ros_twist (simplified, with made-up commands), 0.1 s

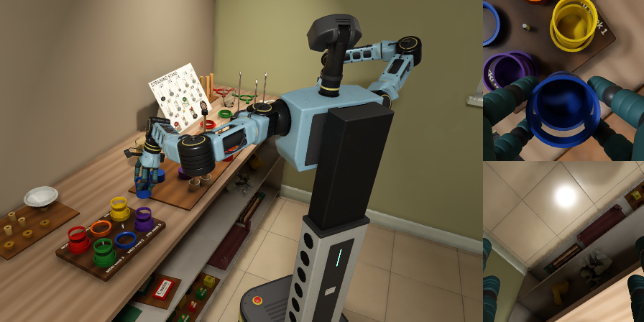R 394 -263 284, 0 0 -100, 0 100 0, 112, tips 19 -66 131, 19 66 131, -19 66 131, -19 -66 131. L 261 580 155, 0 29 -96, 100 -1 0, 37, tips 19 26 130, 19 -27 131, -19 -27 131, -19 26 131. Base. Camera -861 782 927, 76 -40 -51, -43 -90 6

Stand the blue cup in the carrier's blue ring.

right_twist: {linear: {x: 0.000, y: 0.000, z: 0.000}, angular: {x: 0.00, y: 0.00, z: 0.00}}
right_gripper: {position: 0.112}
right_thumb: {thumb_x: 0.000, thumb_y: 0.000, thumb_z: 0.000}
right_index: {index_x: 0.000, index_y: 0.000, index_z: 0.000}
right_middle: {middle_x: 0.000, middle_y: 0.000, middle_z: 0.000}
right_ring: {ring_x: 0.000, ring_y: 0.000, ring_z: 0.000}
left_twist: {linear: {x: -0.198, y: 0.138, z: -0.002}, angular: {x: -0.07, y: -0.05, z: 0.38}}
left_gripper: {position: 0.022}
left_thumb: {thumb_x: 0.000, thumb_y: 0.000, thumb_z: 0.000}
left_index: {index_x: 0.000, index_y: 0.000, index_z: 0.000}
left_middle: {middle_x: 0.000, middle_y: 0.000, middle_z: 0.000}
left_ring: {ring_x: 0.000, ring_y: 0.000, ring_z: 0.000}
cmd_vel: {linear: {x: 0.000, y: 0.000}, angular: {z: 0.00}}
